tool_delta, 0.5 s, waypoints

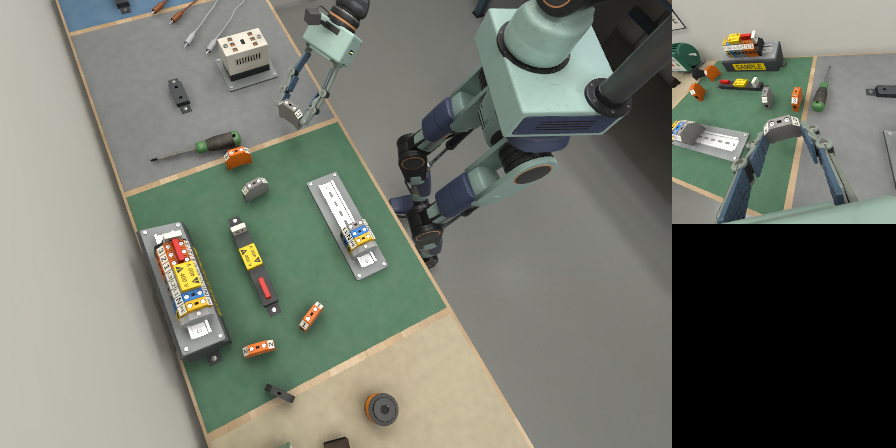R -25 693 562, -46 67 -58, -78 0 62, 54. Base. Camera 803, 8 92 39, 100 -9 0

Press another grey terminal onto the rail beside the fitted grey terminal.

R552415552549501456488
